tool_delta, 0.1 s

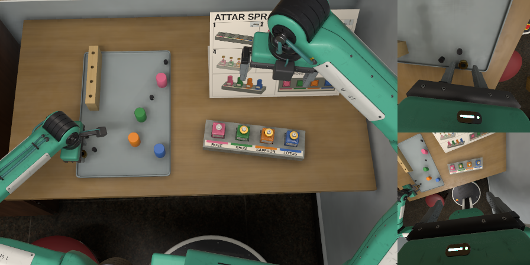R 147 783 375, -1 100 0, 99 1 -11, 110. L -356 1300 375, 0 100 -1, -3 -1 -100, 42. Base. Camera 1344, 0 95 32, 100 0 0

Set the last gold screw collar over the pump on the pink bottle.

R500500500 L500499506 B500500500
